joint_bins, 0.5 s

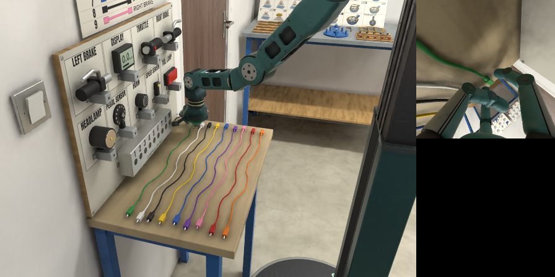R joints 23 33 44 0 -77 43, 545 -268 831, 26 -59 -76, 31 -70 65, 39, tips 0 30 106, 23 14 153, -23 14 153. Torso joints 778. Base. Camera 116 970 1511, 25 -83 -50, -96 -29 0

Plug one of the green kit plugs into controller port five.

128 128 128 128 128 128 35 128 128 128 117 121 124 139 121 124 128 128 128 128
